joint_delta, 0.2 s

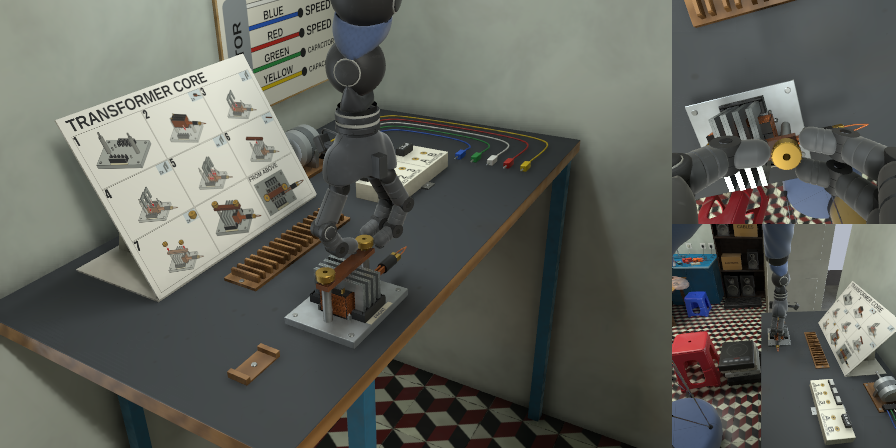R joints -14 129 -12 133 -45 10 -58, 469 -534 901, 0 0 -100, -96 -27 0, 23, tips 0 -24 158, 15 22 160, -15 21 160. Torso joints 621. Camera 834 261 1390, -34 -82 -46, -92 40 -5

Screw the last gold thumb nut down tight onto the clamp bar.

R501510490503515498252500t500501499i500500500m500499500
